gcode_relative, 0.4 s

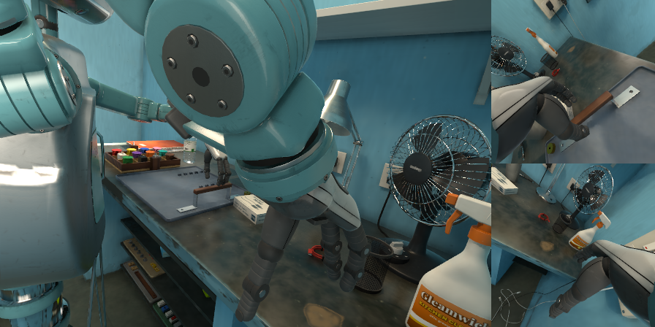R 302 -501 205, 0 0 -100, 100 0 0, 96, tips 15 -12 123, 21 106 124, 4 106 125. L 480 98 96, 0 1 -100, -26 97 1, 54, tips 15 -12 124, 21 -81 125, 4 -82 125. Base. Camera 134 -640 376, 51 82 -25, 86 -50 13

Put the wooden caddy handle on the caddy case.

T2 G91 G1 X-0.5 Y-3.6 Z-2.5 A-0.1 B0.2 C-0.2 S54.4
